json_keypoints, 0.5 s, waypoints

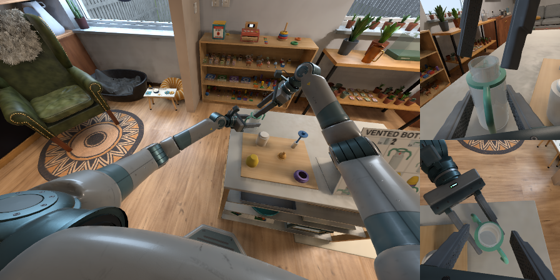R 776 -81 135, 7 50 -86, 99 -14 0, 78. L 779 -81 54, 56 -75 -34, -80 -60 0, 59. Base. Camera 131 19 622, 61 16 -78, 25 -97 0
{"right": {"points": [767.7, -141.4, 238.3, 727.5, -74.5, 134.8, 824.6, -87.9, 134.8]}, "left": {"points": [711.8, 9.6, 94.8, 747.7, -104.2, 53.5, 810.9, -57.0, 53.5]}, "base": [0.0, 0.0, 0.000]}

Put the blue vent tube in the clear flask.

{"right": {"points": [731.9, -176.1, 301.3, 714.2, -100.2, 197.7, 802.6, -142.8, 197.9]}, "left": {"points": [712.0, 9.6, 94.6, 751.8, -101.2, 53.2, 807.1, -59.9, 53.2]}, "base": [0.0, 0.1, 0.000]}
